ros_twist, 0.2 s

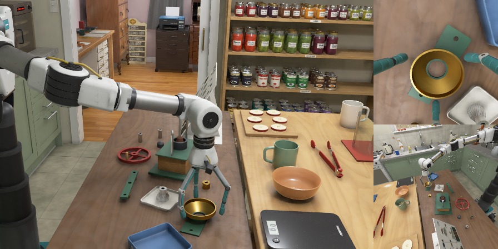R 702 -395 39, 0 0 -100, -91 41 0, 116, tips 0 -64 199, 56 33 200, -56 33 200. Base. Camera 564 -1395 700, 8 93 -37, 100 -8 3

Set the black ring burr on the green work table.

twist: {linear: {x: 0.002, y: 0.002, z: 0.036}, angular: {x: 0.00, y: 0.00, z: 0.00}}
gripper: {position: 0.115}
thumb: {thumb_x: 0.000, thumb_y: 0.000, thumb_z: 0.000}
index: {index_x: 0.000, index_y: 0.000, index_z: 0.000}
middle: {middle_x: 0.007, middle_y: -0.001, middle_z: 0.000}
cmd_vel: {linear: {x: 0.000, y: 0.000}, angular: {z: 0.00}}
